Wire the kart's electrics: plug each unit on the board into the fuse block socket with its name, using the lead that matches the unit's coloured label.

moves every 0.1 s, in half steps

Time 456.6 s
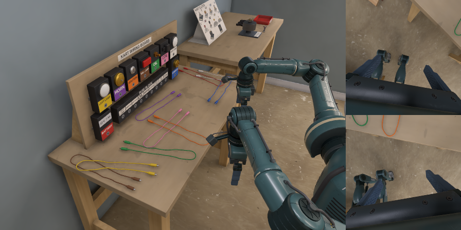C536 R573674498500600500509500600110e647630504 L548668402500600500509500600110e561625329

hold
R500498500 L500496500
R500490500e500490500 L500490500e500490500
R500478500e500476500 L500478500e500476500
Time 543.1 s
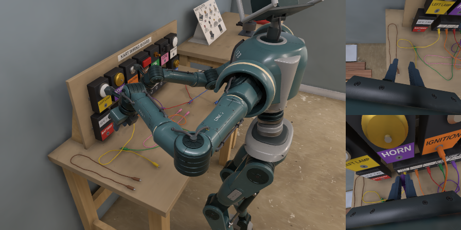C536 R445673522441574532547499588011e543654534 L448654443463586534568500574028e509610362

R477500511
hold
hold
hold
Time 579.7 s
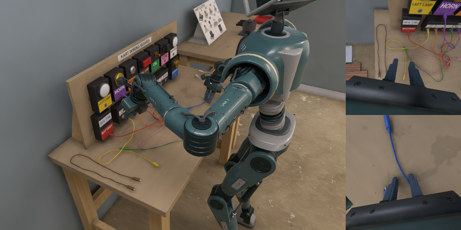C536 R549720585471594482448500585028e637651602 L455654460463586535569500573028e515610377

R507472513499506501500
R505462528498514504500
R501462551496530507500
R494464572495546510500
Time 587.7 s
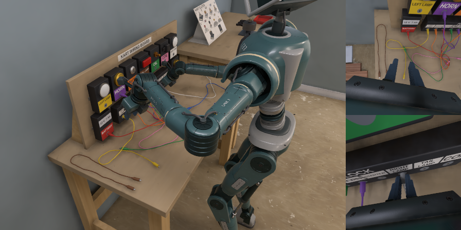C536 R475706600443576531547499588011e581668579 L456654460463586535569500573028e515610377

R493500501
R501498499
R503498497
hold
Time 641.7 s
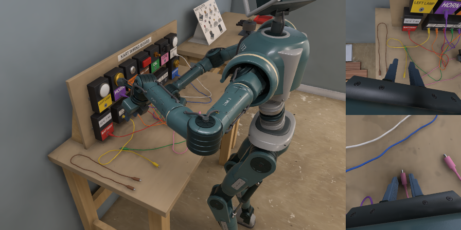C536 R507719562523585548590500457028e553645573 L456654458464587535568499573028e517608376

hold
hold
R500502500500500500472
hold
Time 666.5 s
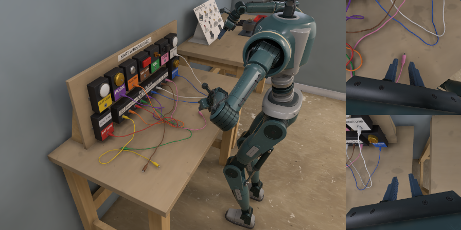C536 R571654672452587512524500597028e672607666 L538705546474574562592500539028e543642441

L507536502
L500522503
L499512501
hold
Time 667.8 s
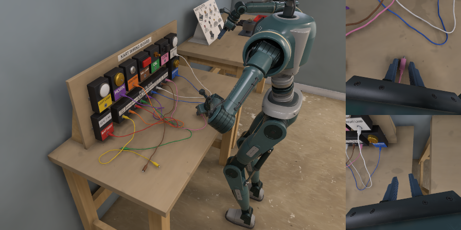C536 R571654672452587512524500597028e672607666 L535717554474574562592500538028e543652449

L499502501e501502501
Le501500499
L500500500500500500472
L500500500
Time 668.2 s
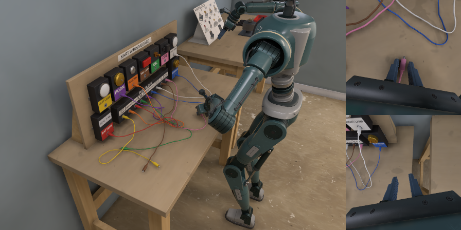C536 R571654672452587512524500597028e672607666 L535717554474574562592500538019e543652449

hold
hold
hold
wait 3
L500492500
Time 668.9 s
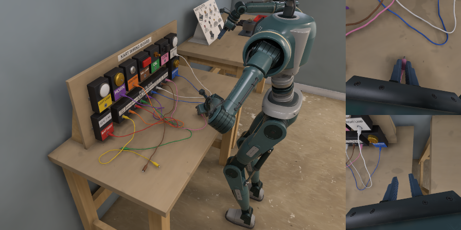C536 R571654672452587512524500597028e672607666 L535717554474574562592500538011e543652449

L500482500
L497466506
L492454515500496500500
L483442532500490500500
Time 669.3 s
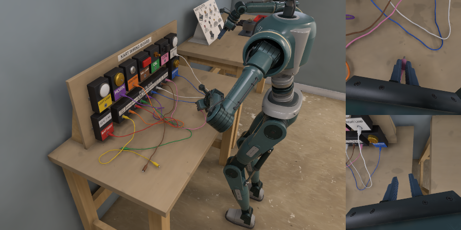C536 R571654672452587512524500597028e672607666 L534710556473574561592500540011e542650449

L474436552500484500500
L463434571500478500500
L456436585500474500500
L452436592500472500500e467536614
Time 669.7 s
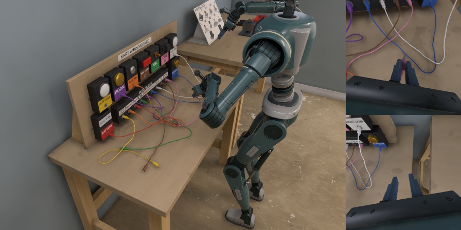C536 R571654672452587512524500597028e672607666 L527696571464574556584500554011e537657463

L452438595500470500500e468528624
L452440595500470500500e472518631
L452444595500470500500e481508631
L449444595500468503500e485496633
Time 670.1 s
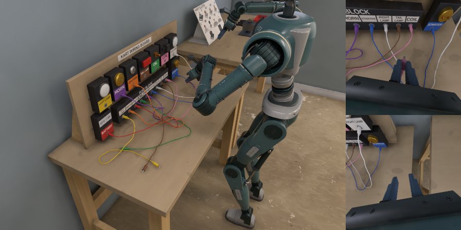C536 R571654672452587512524500597028e672607666 L517684591453575547570499571011e531661489

L449446595500468503500
L451450593501470501500
L451454590501472501500
L445462579501476501500
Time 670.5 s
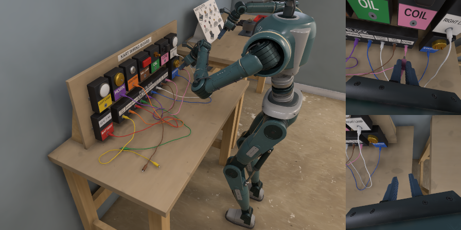C536 R571654672452587512524500597028e672607666 L507674610444575536553500585011e531656516

L443470568500482500500
L445482549
L454492533501496501500
L465500519
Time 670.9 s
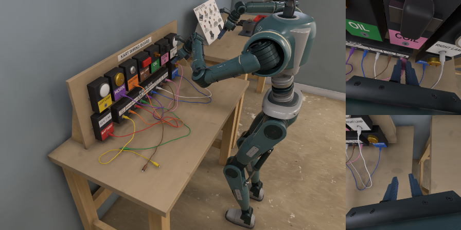C536 R571654672452587512524500597028e672607666 L497671620441575532547500588011e532649529

L478500512
L490500504
Le494494497
hold
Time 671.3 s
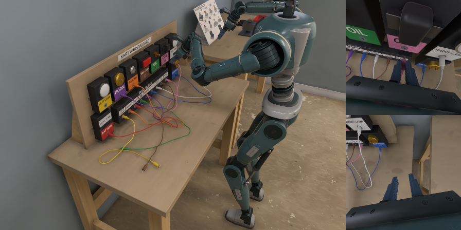C536 R571654672452587512524500597028e672607666 L495671621441574532548500588011e532647530

hold
L494500500
L492500500499500499500
L484498501
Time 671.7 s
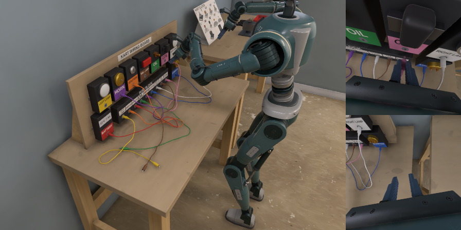C536 R571654672452587512524500597028e672607666 L493671621442575532548500588011e531647530

L481498504499500499500
L480498505499500499500
L483500508
L483500508
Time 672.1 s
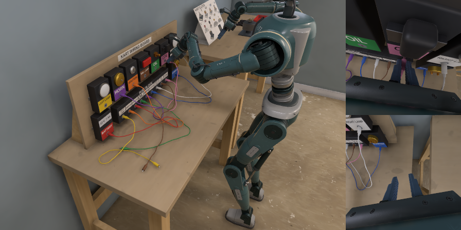C536 R571654672452587512524500597028e672607666 L489671622442576531548500588011e531645532

L481500509
L483498511
L479500509
L477500511
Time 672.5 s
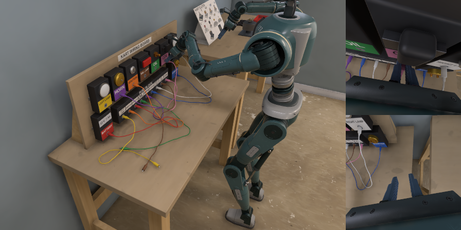C536 R572654672451587512524500597028e672607666 L487670624443576531548500588011e531643534

L476500509
hold
L481500507503500503500
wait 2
L493500501
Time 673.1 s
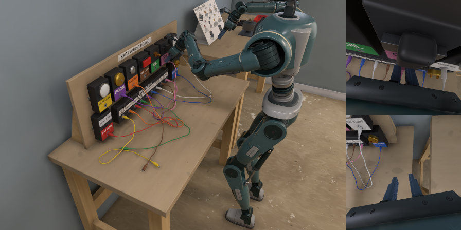C536 R572653672451587512524500597028e672607666 L487671624444577530547500588011e531642535

L502500496
L504500496
hold
hold
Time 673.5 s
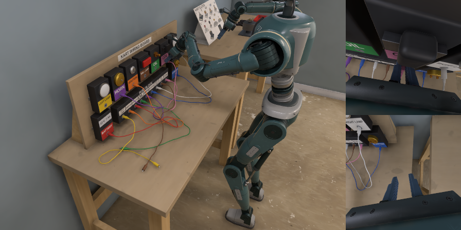C536 R571654672452587512524500597028e672607667 L487671624442575532548500588011e531644534

hold
L503500497499500499517
hold
L503498497
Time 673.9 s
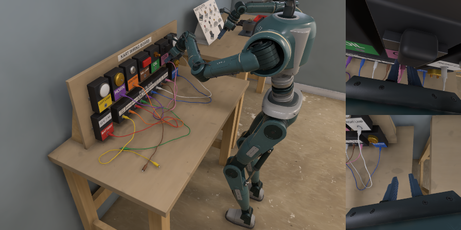C536 R571654672452587512524500597028e672607666 L487670624443576531548500588025e531644534

hold
hold
L503496497
L509488492
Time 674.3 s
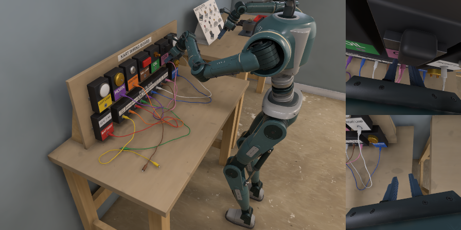C536 R571654672452587512524500597028e672607666 L488670623443576531548500588028e531644533

L516480482500496500500
L519478468500492500500
L519484444500486500500
L512494420500480500500e485522446
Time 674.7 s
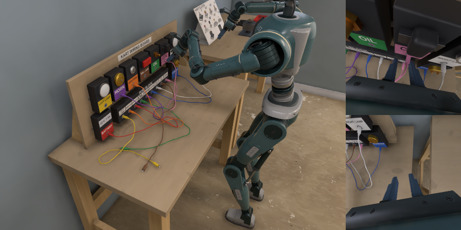C536 R571654672452587512524500597028e672607666 L491666616441576528543500590028e530646529

L504508397499472501500
L496518382499466501500
L495526375500464500500
L494526374500464500500
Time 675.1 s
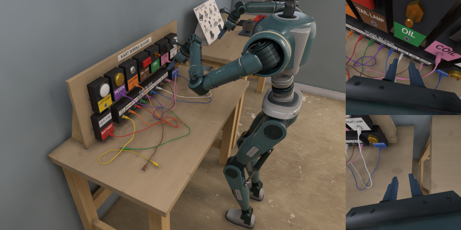C536 R571654672452587512524500597028e672607666 L491669593436575515522500598028e528653514

L495526373499464501500
L495524373499464501500e505522421
L495524373500462500500e507516420
L495524373500462500500
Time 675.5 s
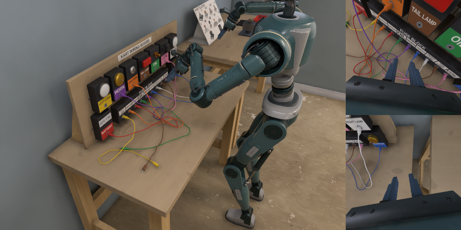C536 R571654672452587512524500597028e672607666 L489674567434575498496499600028e529658497

L497526374499464501500
L497526374497464500500
L492526375499462499500
L488526377500462500500e521498423
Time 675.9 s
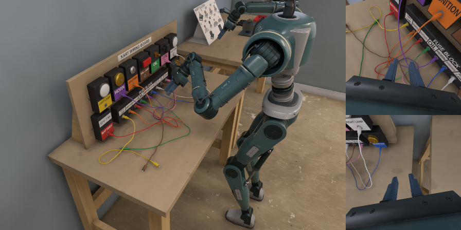C536 R571654672452587512524500597028e672607666 L488679541437575481471500596028e533661480

L482530376499462501500e521492423
L478532381499462501500e522490430
L474532382499462501500
L471532382500462500500
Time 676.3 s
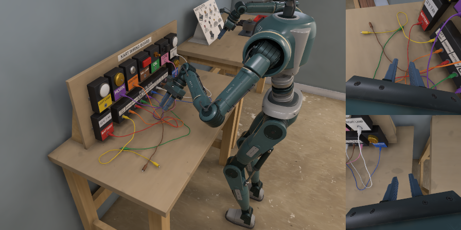C536 R571654672452587512524500597028e672607666 L483686516444575464446500584028e537659465

L471534382500462500500
L474534382500462500500
L475532383499462501500e515482458
L475532383499462501500
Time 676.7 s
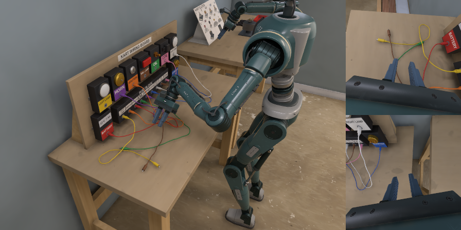C536 R571654672452587512524500597028e672607666 L477693491456575451425500566028e542656455

L474532385499462501500
L475534389500464500500
L478536400500470500500
L483540415500474500500
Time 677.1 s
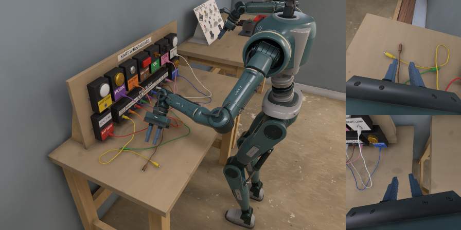C536 R571654672452587512524500597028e672607666 L471700468470575441411500545028e543654451

L486540439500482500500
L490540460500490500500
L493530481
L499520493
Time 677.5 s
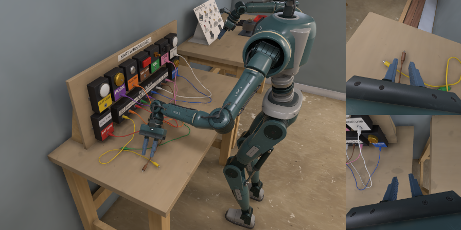C536 R571654672452587512524500597028e672607666 L468708458476575438407500536028e544655452

L499510499
hold
hold
hold
L497506494
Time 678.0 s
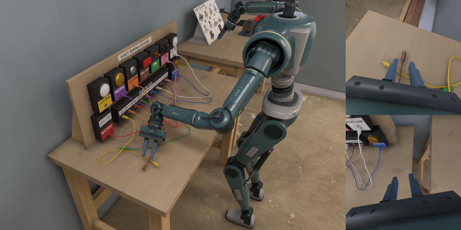C536 R571654672452587512524500597028e672607666 L468710458476575438407500537028e544656452

L495514486499500501500
L492522477499502501500e497496497
L491528473
L488528473
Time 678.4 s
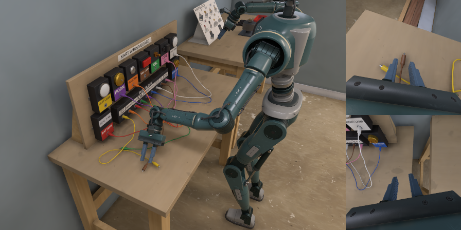C536 R571654672452587512524500597028e672607666 L466714454475574438407500537028e544655452

L492526480
L493518484
L496512490
L497506494
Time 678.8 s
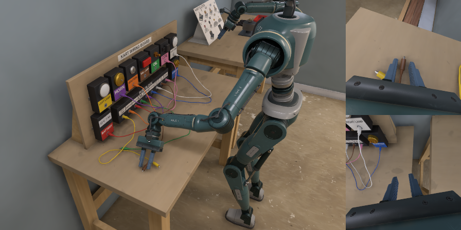C536 R571654672452587512524500597028e672607666 L465718450475574438407500537028e544656453

hold
hold
L500500500499500499472
hold
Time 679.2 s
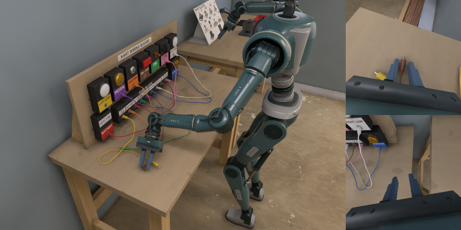C536 R571654672452587512524500597028e672607666 L465718450475574438407500538020e544656453

hold
hold
hold
hold
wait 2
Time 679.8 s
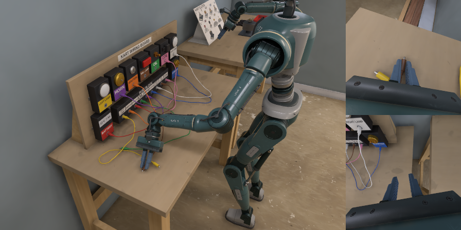C536 R571654672452587512524500597028e672607666 L465718450475574438407500538012e543656453

L500492500
L501482501
L503466506500504500500
L504454516500508500500
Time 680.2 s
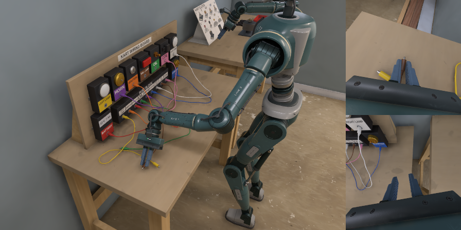C536 R571654672452587512524500597028e672607666 L465713451474574438408500539012e544655451

L506442536500518500500
L514440558500526500500
L519442581500538500500
L522444600500546500500e504478477
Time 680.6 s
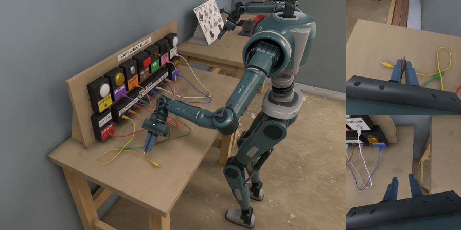C536 R571654672452587512524500597028e672607666 L469701465460574446419500559012e546651446

L524446610500550500500e499480484
L526448613501550499500e495486494
L526448613501550499500e492492500
L526448615501550499500
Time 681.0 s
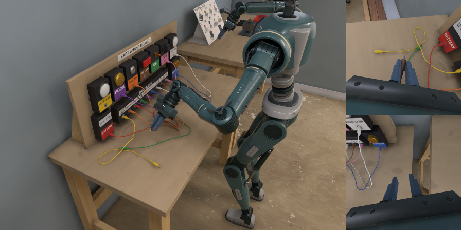C536 R571654672452587512524500597028e672607666 L475690488444574463445500584012e545648444

L521452618500552500500
L516456619500550500500
L509464623501550499500
L502470625501550499500
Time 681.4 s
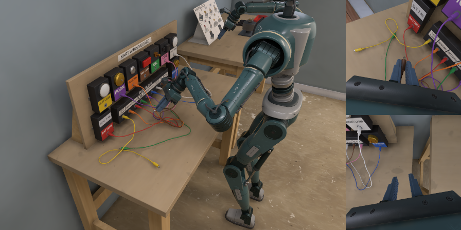C536 R571654672452587512524500597028e672607666 L478681513435574486479500598012e541651450

L498474629501550499500e464514556
L495476631501550499500e461510561
L495476631501550499500
L496478630500550500500
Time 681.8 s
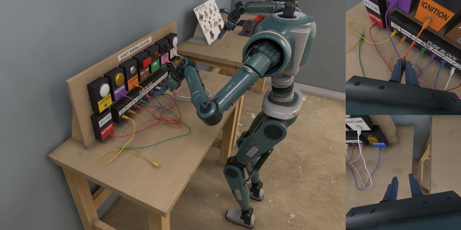C536 R571654672452587512524500597028e672607666 L478676540434575510514500599012e534654463

L495478626501548501500
L492478623501546499500
L483480607501538499500
L472486587501528499500
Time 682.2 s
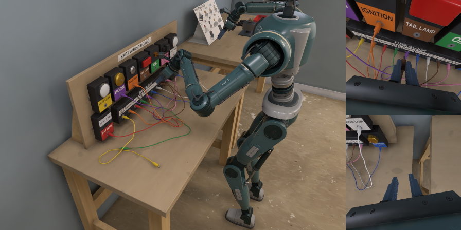C536 R571654672452587512524500597028e672607666 L476671564440575529543500590012e528654478

L463494560501516501500
L462498538501508501500e483486532
L470500520
L480498511
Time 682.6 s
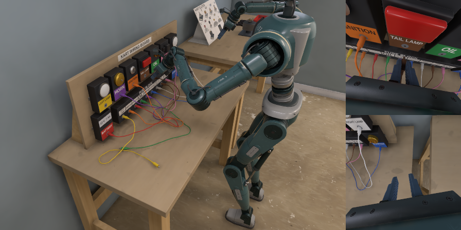C536 R571654672452587512524500597028e672607666 L469671572441574533548500588012e524651485

L490500504
hold
hold
hold
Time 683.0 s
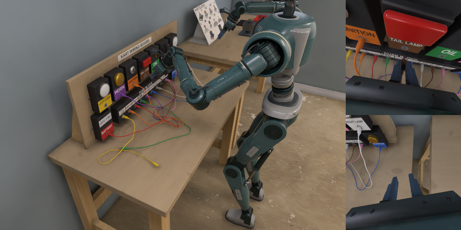C536 R571654672452587512524500597028e672607666 L468671572441574533548499588012e524651486

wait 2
L496500498501500501500
L490498501501500504500
L484498504501500507500
L481498507503500509500
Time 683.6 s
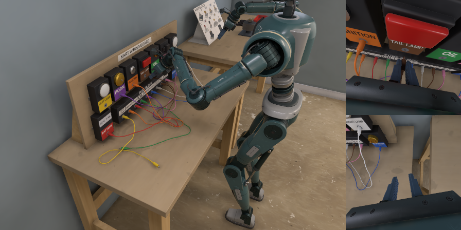C536 R571654672452587512524500597028e672607666 L467670573439572533548500588012e524651486

L481500507
L483500508
L481500509
L483500511
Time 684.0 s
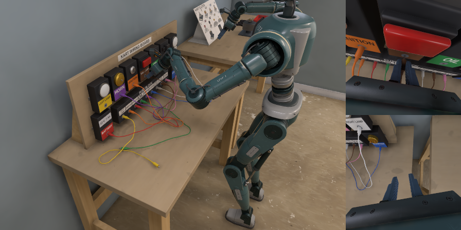C536 R571654672452587512524500597028e672607666 L463670574438571534548500588012e524651488

L484500509
L483500508
L480500508
L480500508
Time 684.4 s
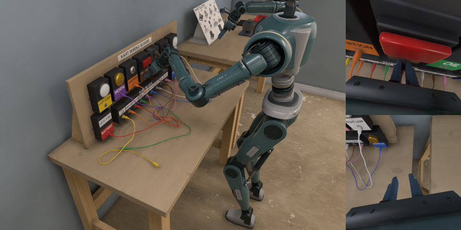C536 R572654672451587512524500597028e672607666 L461670575438571533548500588012e523650490

L483500508
hold
hold
hold
L496500501
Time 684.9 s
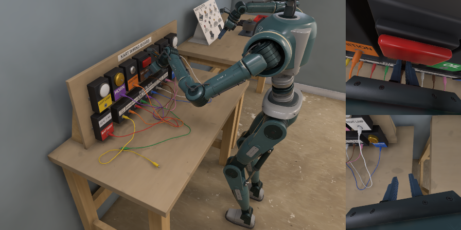C536 R572654672451587512524500597028e672607666 L461670576439572533548501588012e523650491

L503500497
L504500496
hold
hold
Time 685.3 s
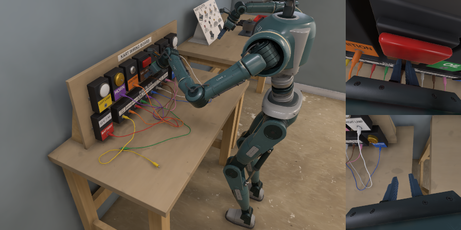C536 R571654672452587512524500597028e672607666 L461670576437570534548500588012e523651490

hold
L504498499499498499516
hold
L503498497500500500500
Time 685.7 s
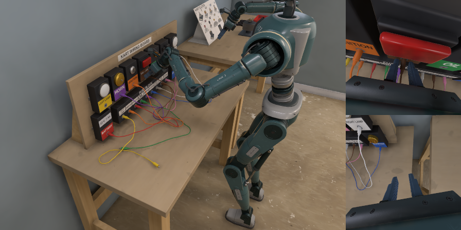C536 R571654672452587512524500597028e672607666 L461670575437571533547500588028e523651490

hold
L501500499
L506494497
L510488493
